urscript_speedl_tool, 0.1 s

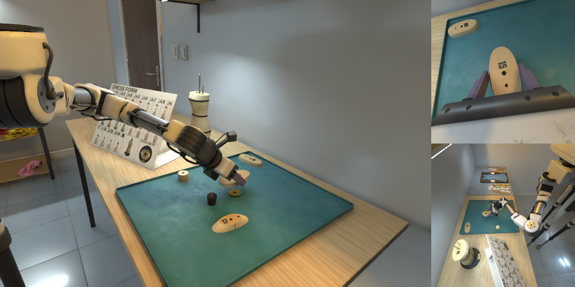R 64 389 683, 55 71 44, 63 0 -78, 63. Base. Camera 447, 1 37 93, 100 -2 0

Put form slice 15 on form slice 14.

speedl(in_tool([0.201, -0.134, -0.103, 0.43, -0.01, -0.45]), a=5)
rq_move(116)
set_base([0.000, 0.000, 0.00])
